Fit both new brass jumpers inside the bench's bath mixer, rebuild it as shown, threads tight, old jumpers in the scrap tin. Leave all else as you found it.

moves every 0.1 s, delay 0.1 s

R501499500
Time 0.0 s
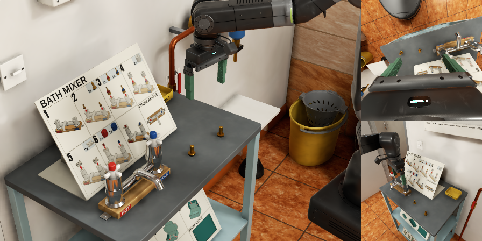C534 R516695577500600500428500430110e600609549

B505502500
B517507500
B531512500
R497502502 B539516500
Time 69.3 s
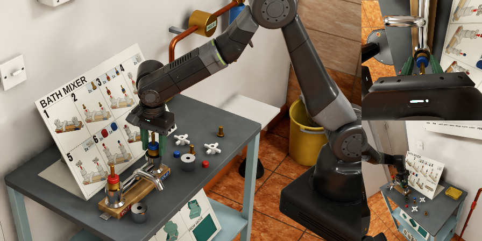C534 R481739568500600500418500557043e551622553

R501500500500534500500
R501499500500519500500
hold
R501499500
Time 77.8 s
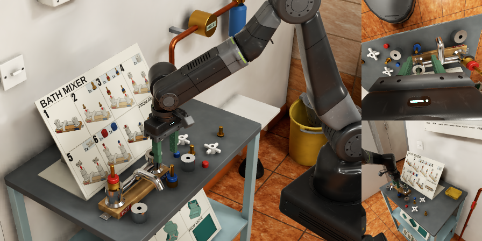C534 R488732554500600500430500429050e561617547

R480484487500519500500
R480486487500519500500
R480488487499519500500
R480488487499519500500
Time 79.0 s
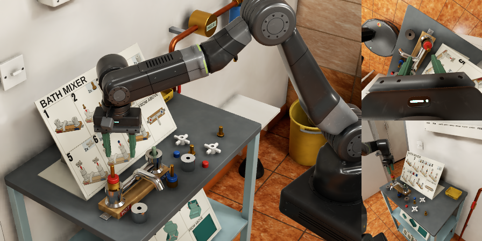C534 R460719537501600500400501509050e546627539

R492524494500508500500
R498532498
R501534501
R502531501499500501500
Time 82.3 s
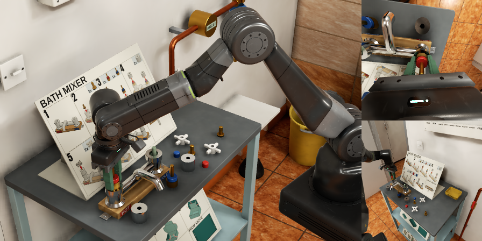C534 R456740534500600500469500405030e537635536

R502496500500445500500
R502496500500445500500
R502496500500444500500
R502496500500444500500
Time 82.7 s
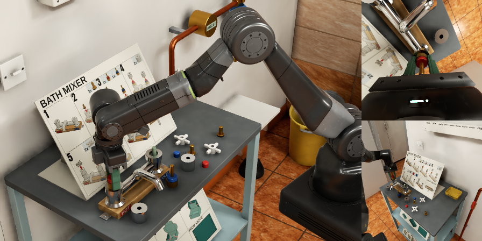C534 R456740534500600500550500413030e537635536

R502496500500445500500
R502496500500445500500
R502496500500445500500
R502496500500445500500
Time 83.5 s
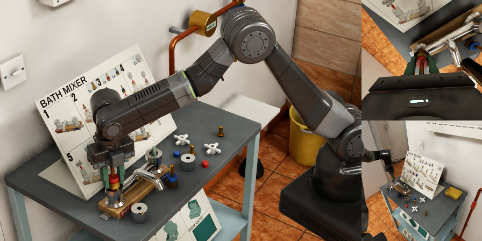C534 R456740534500600500581500559030e537635536

R502496500500451500500
R502496500500460500500
R502496500500476500500
hold
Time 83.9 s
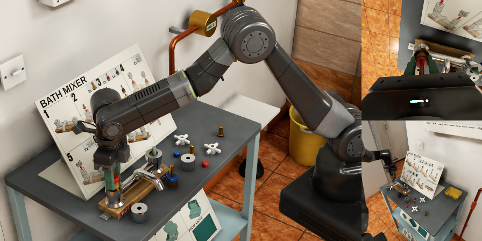C534 R456740534500600500521500598030e537635536

hold
hold
R502496500500500500513
hold
hold
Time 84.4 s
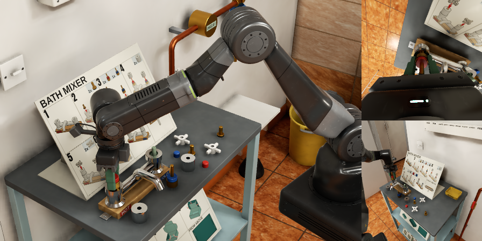C534 R456740534500600500513500599030e537635536

hold
hold
hold
R501501500500508499500
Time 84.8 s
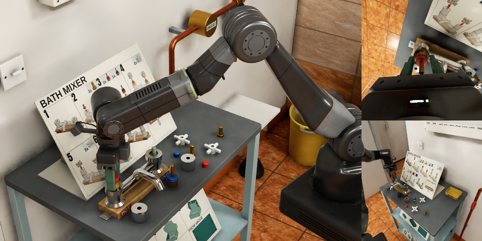C534 R456739534499600500513500599043e537635537

R502500500500521500500
R502499500500534500500
R501499500500546500500
R501500500500553500500
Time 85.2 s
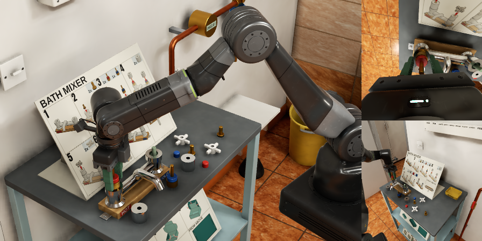C534 R456739534500600500542500591043e537635536

R501500500500555500500
R501499500500555500500
R501499501500555500500
R501499501500555500500
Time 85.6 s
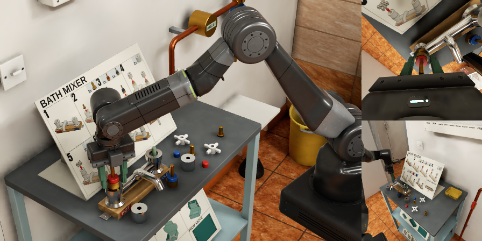C534 R456739534500600500595500532043e537635536

R501499500500555500500
R502499500500555500500
R502499500500555500500
R501499500500554500500
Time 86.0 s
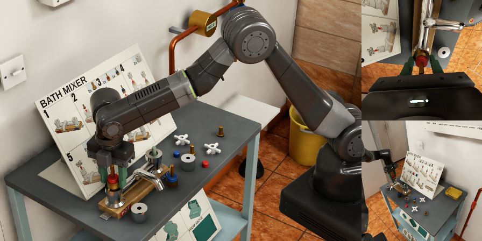C534 R456739534500600500587500451043e537635536

R501500500500554500500
R501500500500555500500
R501499500500555500500
R501499500500555500500
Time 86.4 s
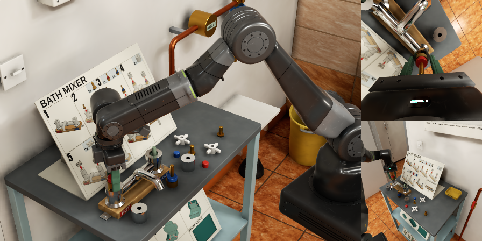C534 R456739534500600500522500402043e537635536

R502499500500555500500
R502499500500555500500
R501499500500555500500
R501500501500555500500
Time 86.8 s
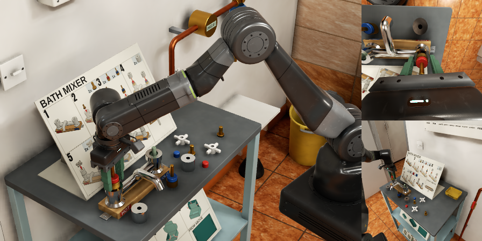C534 R456739534501600500442501418043e537635536

R501500501500555500500
R501499500500555501500
R501499500500555501500
R501499500500555500500
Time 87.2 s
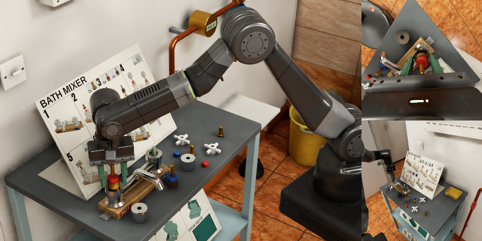C534 R456740534500600500401500488043e537635536

R501499500500555500500
R501499500500549500500
R502499500500540500500
R501499500500527500500
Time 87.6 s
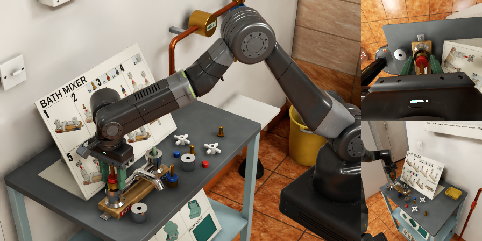C534 R456740534500600500422500563043e537635536

R501499500500512501500
hold
hold
R501499500500499500460
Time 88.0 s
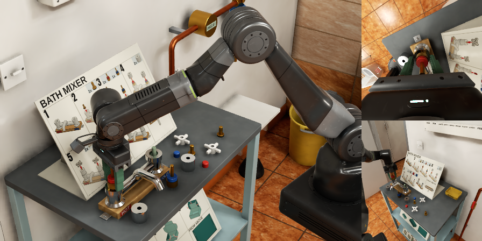C534 R456740534500600500440500580043e537635536

R501499500500500500460
R501499500500500500460
R501499501500500500463
hold
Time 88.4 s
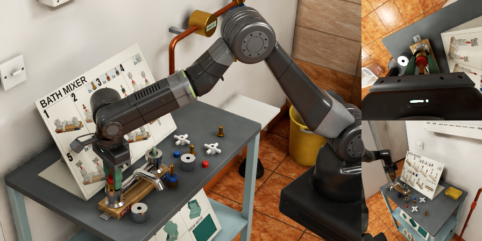C534 R456740534500600500440500580030e537635536

hold
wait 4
R502499500500486500500
R502498500500471500500
R502497499500459500500
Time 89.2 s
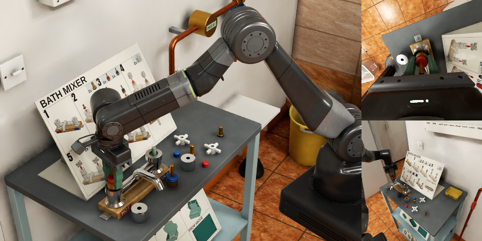C534 R456740534500600500429500571030e537635536

R502497499500450500500
R502497499500445500500
R502497500500444500500
R502497500500444500500
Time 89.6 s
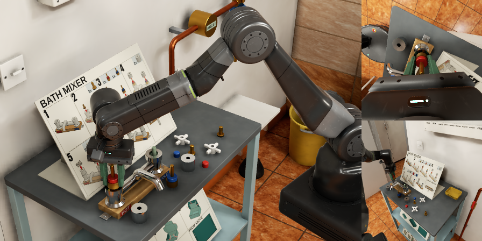C534 R456739534500600500400500503030e537635536

R502497500500445500500
R502497500500445500500
R502497499500444500500
R503497500500444500500
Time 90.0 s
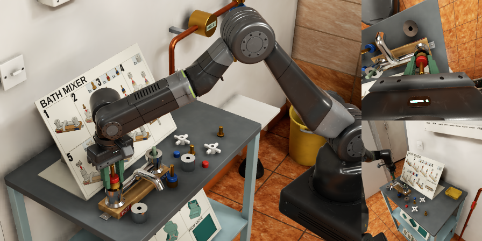C534 R456739534500600500431500428030e537635537

R503497500500445500500
R503497500500445500500
R503497500500444500500
R503497500500444500500
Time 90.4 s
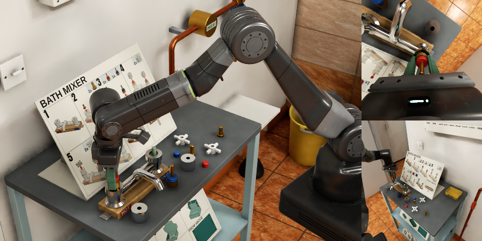C534 R456739534500600500507500400030e537635536

R503497500500445500500
R503497500500445500500
R503497500500444500500
R502497500500444500500
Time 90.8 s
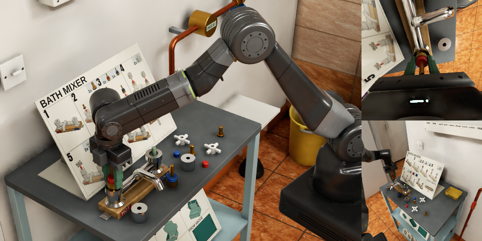C534 R456739534500600500579500438030e537635536

R502497500500445500500
R502497500500445500500
R502497500500445500500
R502497500500444500500
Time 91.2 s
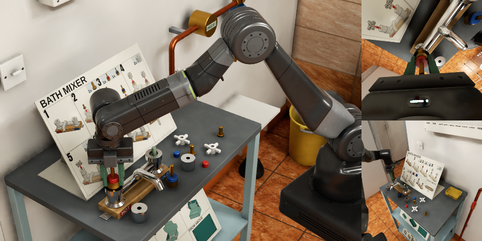C534 R456739534500600500599500517030e537635536

R502497500500444500500
R502497500500445500500
R502497500500447500500
R502497500500455500500
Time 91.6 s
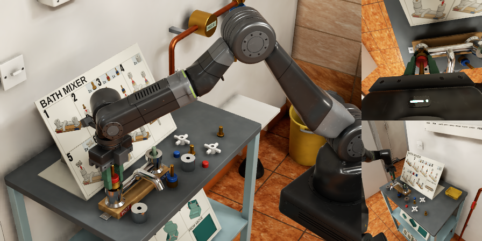C534 R456739534500600500553500585030e537635536

R502497500500465500500
R502497500500480500500
hold
hold
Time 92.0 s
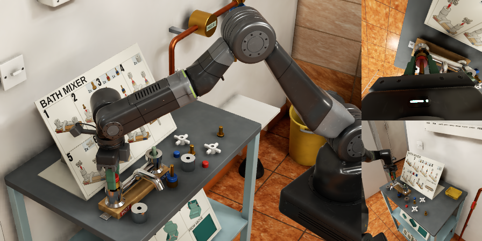C534 R456739534500600500513500599030e537635536

R502497500500501500513
hold
hold
hold
R501498500
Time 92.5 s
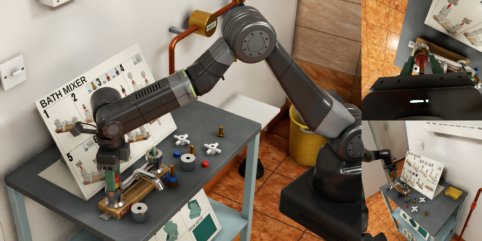C534 R456739534500600500513500599043e537635536

hold
R501500500500502500500
R501500500500513500500
R501499500500527500500
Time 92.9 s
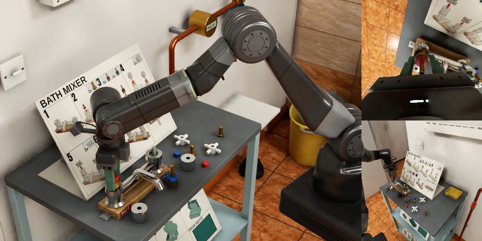C534 R456739534500600500517500599043e537635536

R501499500500541500500
R502499500500550500500
R502499501500554500500
R501499501500555500500
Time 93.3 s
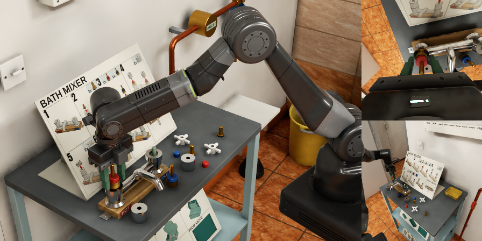C534 R456739534500600500573500568043e537635536

R501500500500555500500
R501500500500555500500
R501499500500555500500
R501499500500555500500
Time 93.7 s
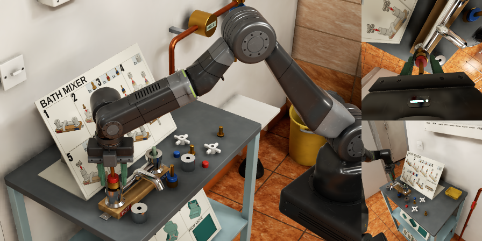C534 R456739534500600500600500491043e537635536

R501499500500555500500
R501499500500555500500
R502499500500555500500
R502500500500554500500
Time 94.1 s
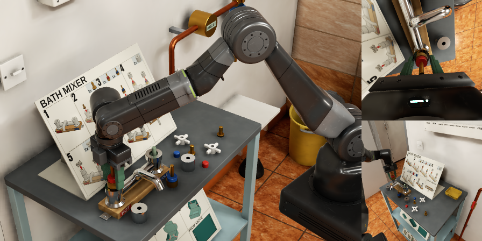C534 R456739534500600500560500420043e537635536

R501499500500554500500
R501499501500555500500
R501499501500555500500
R501500500500555500500
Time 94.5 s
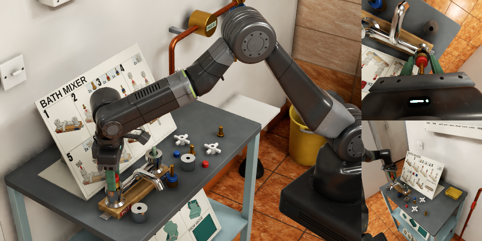C534 R456739534500600500481500402043e537635536

R501500500500555500500
R501499500500555500500
R502499500500555500500
R502499500500555500500
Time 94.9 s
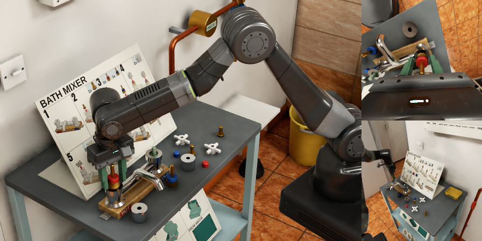C534 R456739534501600500415501448043e537635536

R501499500500555500500
R501499500500555501500
R501500500500555501500
R501499500500553500500
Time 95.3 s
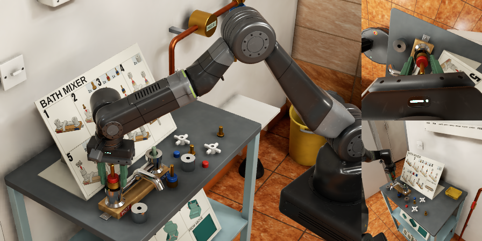C534 R456739534500600500404500529043e537635536

R501499500500545500500
R501499500500534500500
R501499500500519500500
hold
